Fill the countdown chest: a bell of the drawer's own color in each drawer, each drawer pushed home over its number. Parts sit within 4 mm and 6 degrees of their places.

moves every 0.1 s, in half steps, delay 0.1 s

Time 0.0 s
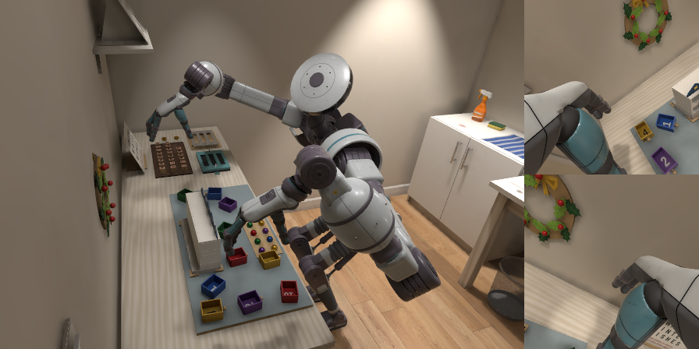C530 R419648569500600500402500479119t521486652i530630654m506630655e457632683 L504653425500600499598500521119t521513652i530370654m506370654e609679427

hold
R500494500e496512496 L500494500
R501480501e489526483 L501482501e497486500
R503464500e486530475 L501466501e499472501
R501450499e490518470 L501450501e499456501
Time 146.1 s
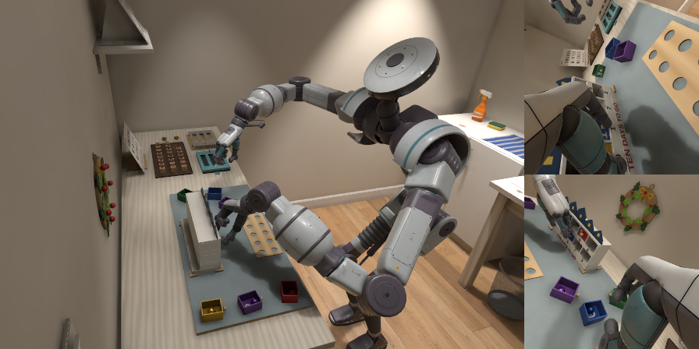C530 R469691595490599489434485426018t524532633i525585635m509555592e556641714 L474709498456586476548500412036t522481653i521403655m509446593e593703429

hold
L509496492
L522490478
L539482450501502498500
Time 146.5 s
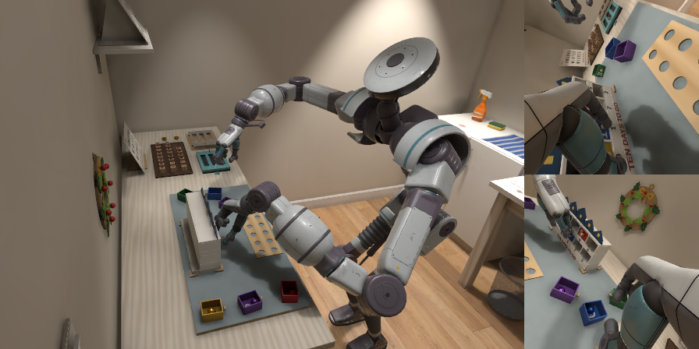C530 R469691595490599489434485426018t524532633i525585635m509555592e556641714 L474709498455586476547500412036t522481653i521403655m509446593e594703429

L550478422501504496500
L555474394502504494500
L557478382502504494500
L557486373502502494500
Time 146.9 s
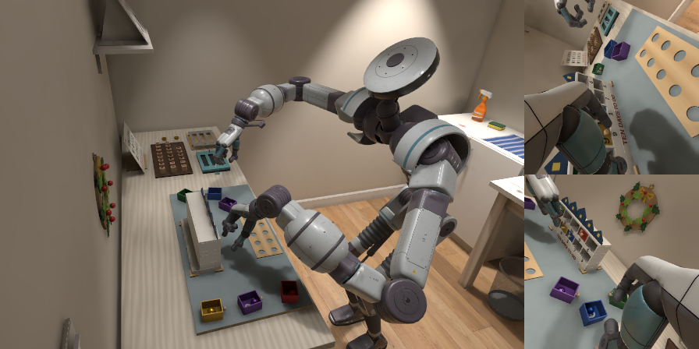C530 R469691595490599489434485426018t524532633i525585635m509555592e556641714 L483705484456587477546500411036t522481653i521403655m509446593e605698419

L559500374502502494500
L559514374502502492500
L556524377502504494500
L551530386502504494500
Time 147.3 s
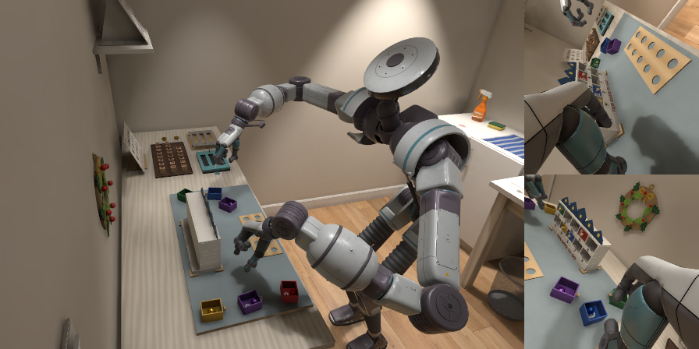C530 R469691595490599489434485426018t524532633i525585635m509555592e556641714 L495704459459589479544499410036t522481653i521403655m509446593e624690407

L546532401
L533526429501500496500
L520520458
L508512482
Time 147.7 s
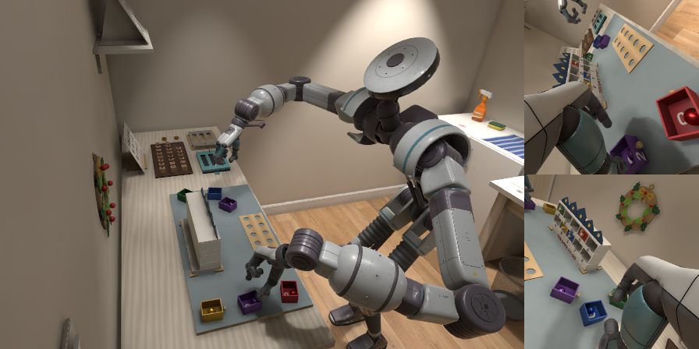C530 R469690595490599489434485426018t524532633i525585635m509555592e556641714 L505709440460590481542500409036t522481653i521403655m509446593e639684402

L502506492
hold
hold
hold
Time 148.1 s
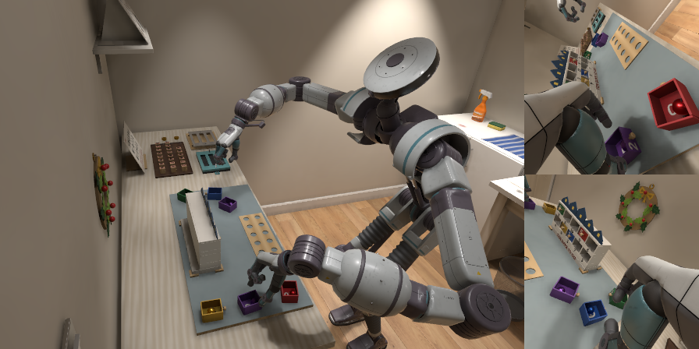C530 R469691595490599489434485426018t524532633i525585635m509555592e556641714 L506711437461590481542499409036t522481653i521403655m509446593e641684401

L501498496497500495500
L501496492497498489500
L501492484492494480500
L503490478488492471500
L503486472486492466500
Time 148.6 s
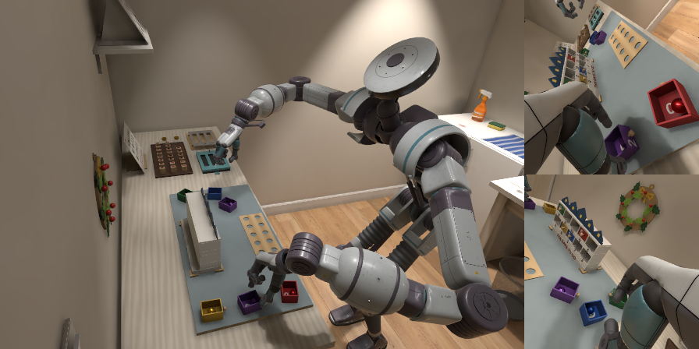C530 R469690595490599489434485426018t524532633i525585635m509555592e556641714 L506710435468592478544494410036t522481653i521403655m509446593e638683401

L503486472488492467500
L503490478490494474500
L502494486493496483500
L502504494494498492500
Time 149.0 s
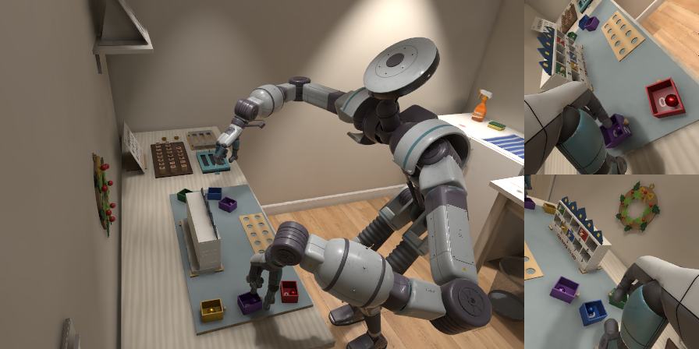C530 R469691595490599489434485426018t524532633i525585635m509555592e556641714 L508708430489595470545478414036t522481653i521403655m509446593e627679401

L501514498
L500520500
L500520500
L500514500
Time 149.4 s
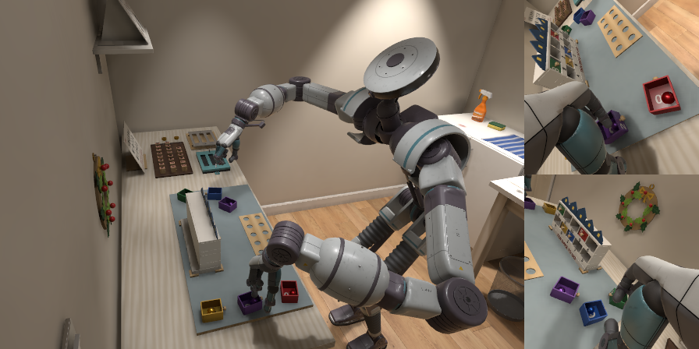C530 R469691595490599489434485426018t524532633i525585635m509555592e556641714 L508710429493594467545474415036t522481653i521403655m509446593e625679402

L500510500
L494506498
L489504496
L483504494i500499500
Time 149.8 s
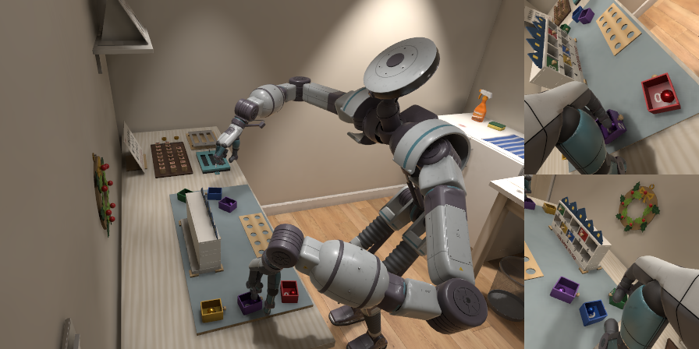C530 R469690595490599489434485426018t524532633i525585635m509555592e556641714 L508712429492594467545474415036t522481653i521404655m509446593e626680402

L483506493
L485506493
L485504493
L485504495
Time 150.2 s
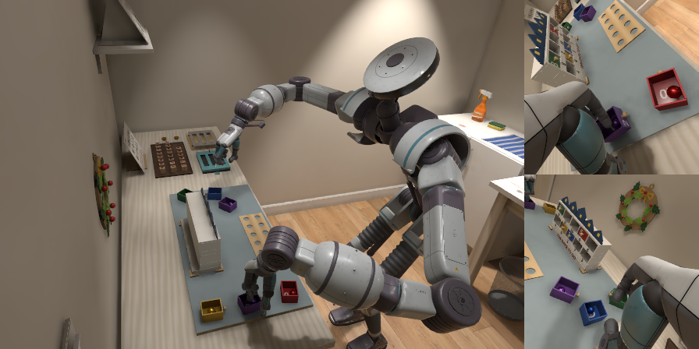C530 R469691595490599489434485426018t524532633i525585635m509555592e556641714 L505713427493594468545474415036t522481653i521403655m509446593e623681403

L487504496
L490504497
L497498497
L501486498
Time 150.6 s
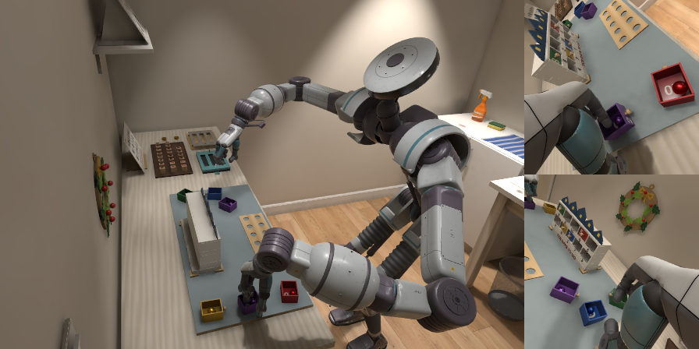C530 R469691595490599489434485426018t524532633i525585635m509555592e556641714 L502714427493594467545474415037t522481653i521403655m509446593e620681404

L500472500
L499468502
L501474504501500503500
L506488513507502511500
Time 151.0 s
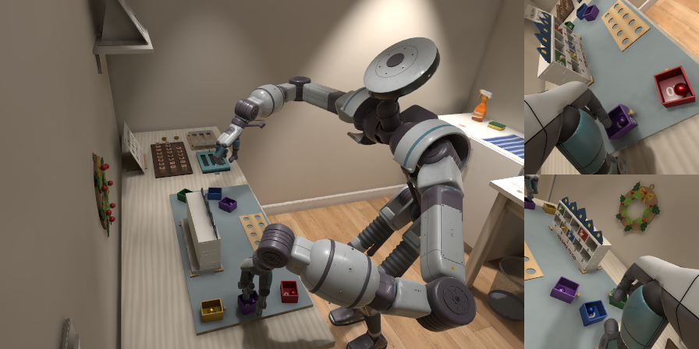C530 R469690595490599489434485426018t524532633i525585635m509555592e556641714 L502710426492594467545474415037t522481653i521403655m509446593e619680403

L514502523512504523500
L522514536515508532500e586512488
L526518544517510539500
L521516538514508534500
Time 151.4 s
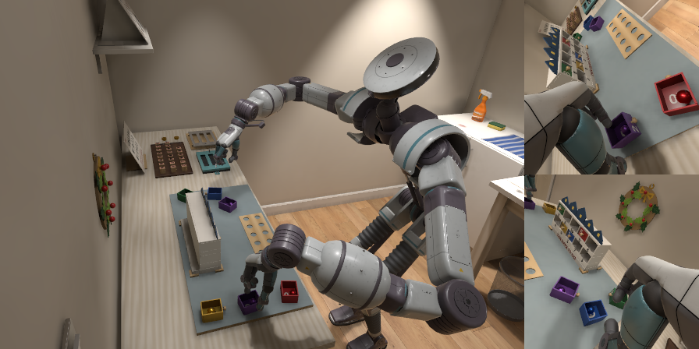C530 R469691595490599489434485426018t524532633i525585635m509555592e556641714 L504709431479594473545485412037t522481653i521403655m509446593e629681402

L513512525510506522500
L505506512505504512500
hold
L499502502
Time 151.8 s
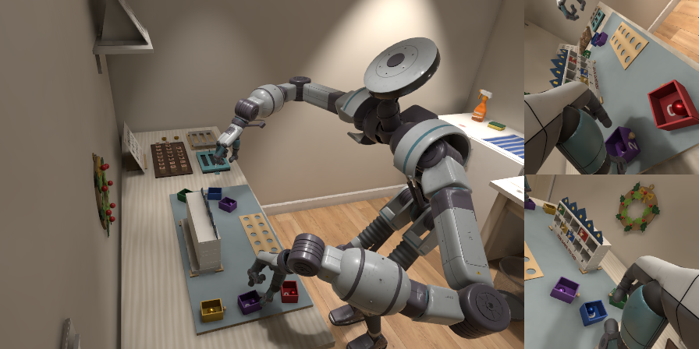C530 R469690595490599489434485426018t524532633i525585635m509555592e556641714 L506711437463591481543499410037t522481653i521403655m509446593e641683401

hold
hold
hold
L500514500
L500528500502500501500
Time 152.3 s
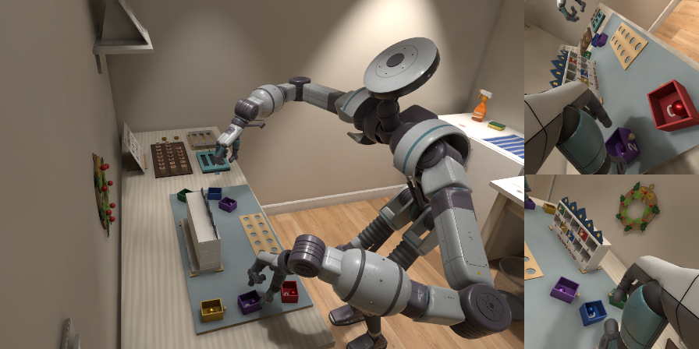C530 R469691595490599489434485426018t524532633i525585635m509555592e556641714 L506711437462591481542499409037t522481653i521403655m509446593e641683401

L502538501
L500536500t499498500i500502500
L500524500t500495500i501505500
L500512500
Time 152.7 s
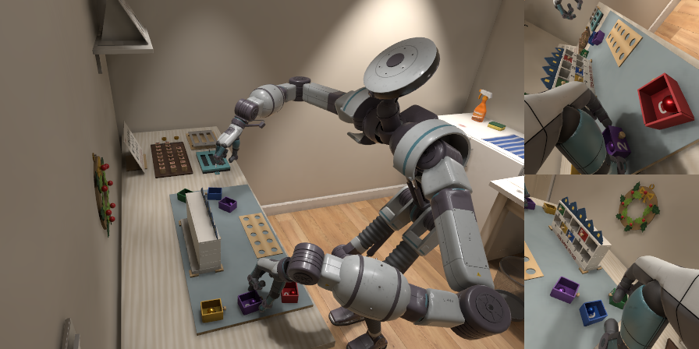C530 R469691595490599489434485426018t524532633i525585635m509555592e556641714 L506718437462591482542500409035t521481653i521404655m509446593e642685402

Lt500496500i500505500
Lt500496500i500505500
Li500505500
Li500503500
Lt501490498i501510498m500500497
Lt501483497i502516497m500501496
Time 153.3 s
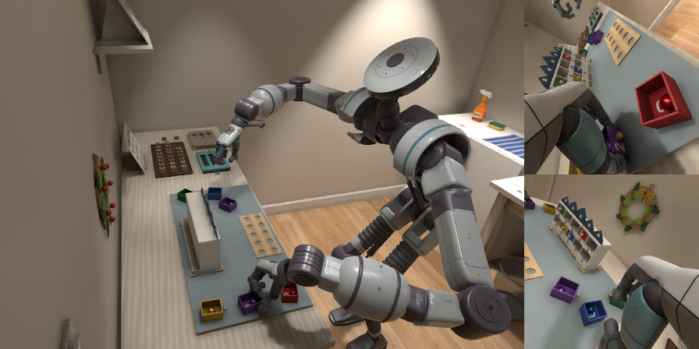C530 R469691595490599489434485426018t524532633i525585635m509555592e556641714 L506719437462591482542500409028t521477653i522409655m509446593e643686402

Lt501482496i502518496
Lt502481496i503519496m500500496
Lm500500496
L500496500t501482497m500500496
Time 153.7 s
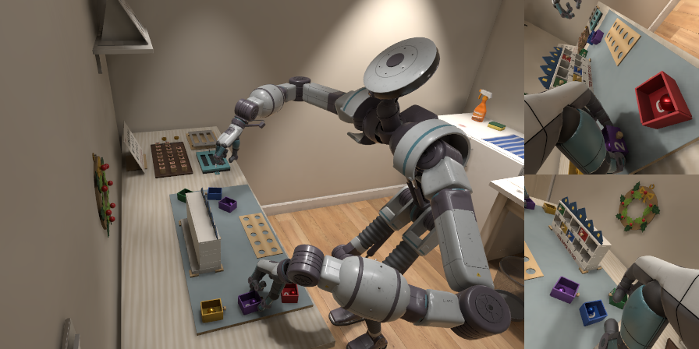C530 R469691595490599489434485426018t524532633i525585635m509555592e556641714 L506719437462591482542500409025t522474653i522411655m509446588e643686402

L499486502m500500496
L501472511
L503460524m500500496
L502452547500502500500
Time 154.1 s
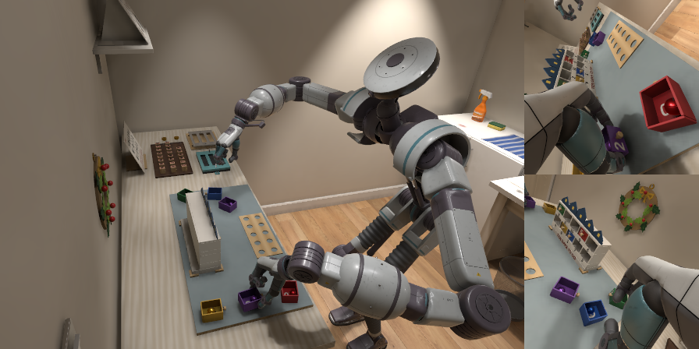C530 R469691595490599489434485426018t524532633i525585635m509555592e556641714 L506715439462591482542500409025t522474653i522411655m509446583e642685402

L504452573499504502500m500499497
L503460595500506500500
L501466608500506500500
L493470613500506500500m500499499
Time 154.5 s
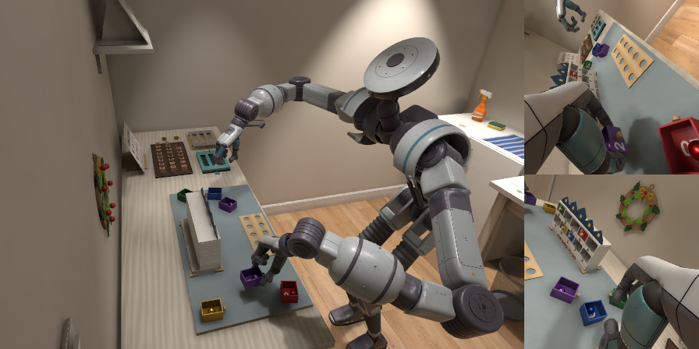C530 R469691595490599489434485426018t524532633i525585635m509555592e556641714 L507707454461590483540500408026t521474653i522411655m509445580e638685402

L482472614500506500500
L468472612502506501500
L455472607502506501500
L445474600501506503500
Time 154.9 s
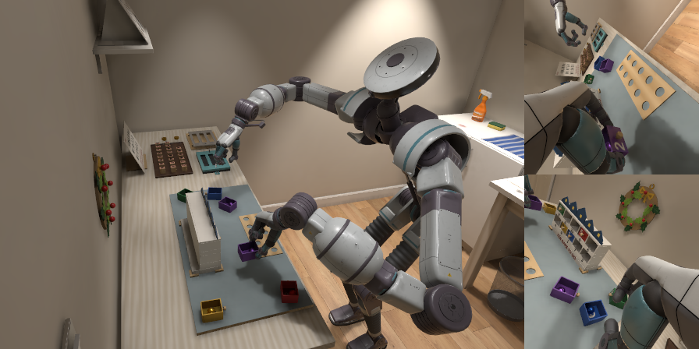C530 R469691595490599489434485426018t524532633i525585635m509555592e556641714 L503701476460590484537500407026t521474653i522411655m509445579e623691408

L437474591499506502500
L436478576499506502500
L439482558
L450488537502504501500
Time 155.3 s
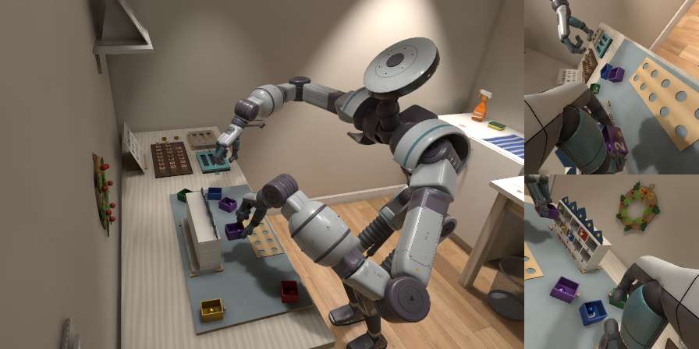C530 R469691595490599489434485426018t524532633i525585635m509555592e556641714 L490696493459590486533500406026t521474653i522411655m509445579e602694417

L465492516
L480496502
L492500498
L496500499499500502500t502481496
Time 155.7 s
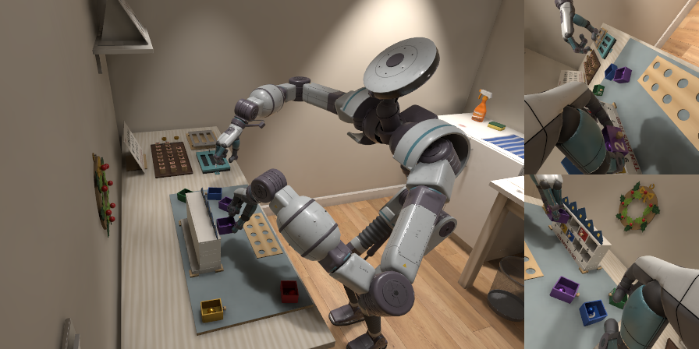C530 R469691595490599489434485426018t524532633i525585635m509555592e556641714 L484695497459590487532501405026t521474653i522411655m509445579e593694422

hold
hold
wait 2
L501500498
L497502495
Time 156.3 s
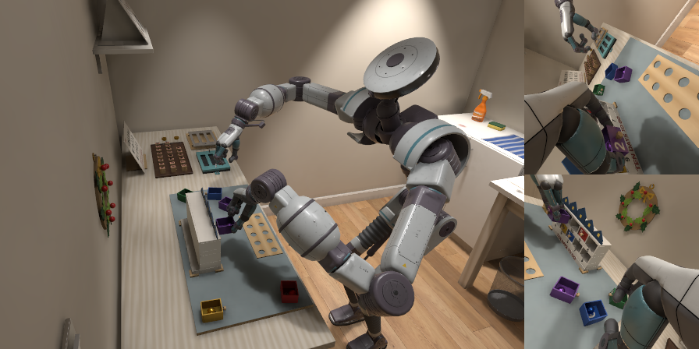C530 R469691595490599489434485426018t524532633i525585635m509555592e556641714 L483695497458590487532501405026t522474653i522411655m509445579e593694422

L494502494
L489502494
L489500496
L489500496
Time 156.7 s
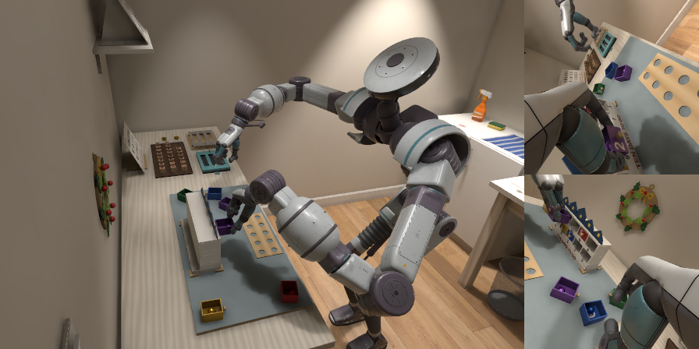C530 R469691595490599489434485426018t524532633i525585635m509555592e556641714 L482695496458590487532501405026t522474653i522411655m509445579e593694422

L489498496
L489500496
L489500496
L490500497
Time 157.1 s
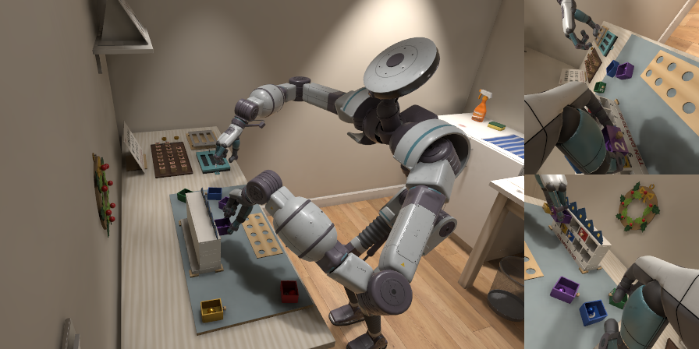C530 R469691595490599489434485426018t524532633i525585635m509555592e556641714 L480695495458590487532501405026t522474653i522411655m509445579e592693423

L489498496
L489500496
L489500496
L489500496
